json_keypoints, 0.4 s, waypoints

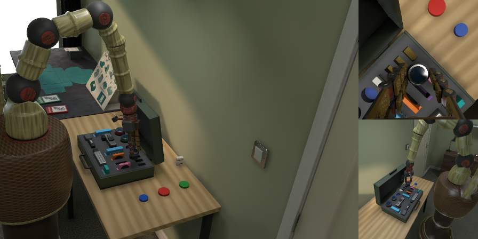R 516 -33 163, 10 -13 -99, -76 -65 1, 43. Base. Camera -272 -1370 1209, 54 69 -48, 82 -57 10
{"arm": {"points": [503.5, -17.5, 281.2, 539.6, -12.8, 162.7, 492.4, -53.8, 163.2]}, "base": [0.0, 0.0, 0.000]}

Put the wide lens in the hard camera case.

{"arm": {"points": [532.7, 113.7, 264.9, 570.8, 125.8, 148.5, 548.1, 76.0, 148.8]}, "base": [0.0, 0.2, 0.000]}
